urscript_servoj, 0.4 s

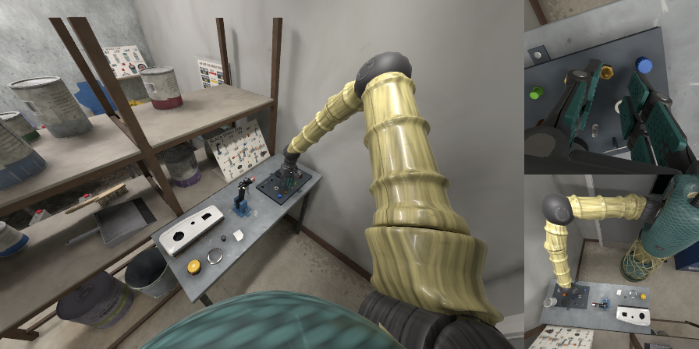R joints 119 29 9 92 -37 -33 17, 767 -393 71, -1 5 -100, 10 99 5, 32. Torso joints 762. Base. Head -19 42. Camera 129 -27 802, 70 -24 -67, -32 -95 0
servoj([2.0822, 0.4976, 0.1647, 1.6020, -0.6431, -0.5813, 0.3036])
rq_move(183)
set_torso([0.762])
set_base([0.000, 0.000, 0.0000])
set_head([-0.3303, 0.7306])

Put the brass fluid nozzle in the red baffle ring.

servoj([2.0695, 0.4543, 0.1274, 1.6130, -0.6811, -0.5262, 0.3164])
set_base([0.000, 0.000, -0.0004])
